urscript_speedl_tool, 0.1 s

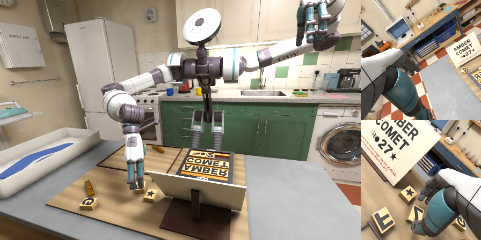R -175 403 533, 1 100 -2, 10 -2 -100, 53, tips 21 21 153, 30 95 155, 6 95 154. L 444 -59 646, 0 100 0, 31 0 95, 119, tips 21 14 152, 30 -130 154, 6 -130 154. Base. Camera 1288, -2 32 95, 100 5 0

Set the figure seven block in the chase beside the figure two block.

speedl(in_tool([-0.001, 0.001, 0.049, -0.12, 0.03, 0.00]), a=5) # right
rq_move(141) # right
set_thumb([0.000, 0.000, 0.000]) # right
set_index([0.000, 0.000, 0.000]) # right
set_middle([0.000, 0.000, 0.000]) # right
speedl(in_tool([0.000, 0.000, 0.000, 0.00, 0.00, 0.00]), a=5) # left
rq_move(0) # left
set_thumb([0.000, 0.000, 0.000]) # left
set_index([0.000, 0.000, 0.000]) # left
set_middle([0.000, 0.000, 0.000]) # left
set_base([0.000, 0.000, 0.00])
